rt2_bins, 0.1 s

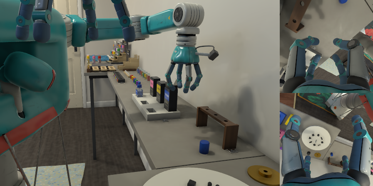R 295 -140 324, 0 0 -100, 0 100 0, 126, tips 0 -73 123, 72 0 123, 0 72 123, -72 0 123. L 457 272 165, -1 1 -100, 26 -97 -1, 45, tips 0 29 124, 30 0 123, 0 -30 123, -30 0 124. Base. Camera 424 -423 321, -14 96 -25, 99 15 1

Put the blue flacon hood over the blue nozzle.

0 128 128 128 128 128 128 0 128 128 128 128 128 128 128 128 128 128 128 128 137 112 127 126 128 122 163 128 128 128 128 128 128 128 128 128 128 128 128 128 128 128
